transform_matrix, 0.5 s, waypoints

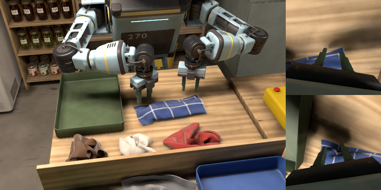R 474 -72 41, 0 -2 -100, -55 84 -2, 44. L 436 134 41, -1 0 -100, 34 94 0, 42. Base. Camera 1441 -201 832, -78 10 -62, 14 99 -1
right matrix: -0.837 -0.547 0.002 0.474 -0.547 0.837 -0.019 -0.072 0.008 -0.017 -1.000 0.041; gripper: 0.044
left matrix: -0.941 0.339 -0.012 0.436 0.339 0.941 0.003 0.134 0.012 -0.001 -1.000 0.041; gripper: 0.042
base: 0.000 0.000 0.000

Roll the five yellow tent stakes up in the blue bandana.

right matrix: -0.954 -0.300 0.005 0.479 -0.300 0.954 -0.012 -0.074 -0.002 -0.013 -1.000 0.035
left matrix: -1.000 0.023 -0.012 0.437 0.023 1.000 -0.001 0.140 0.012 -0.001 -1.000 0.034
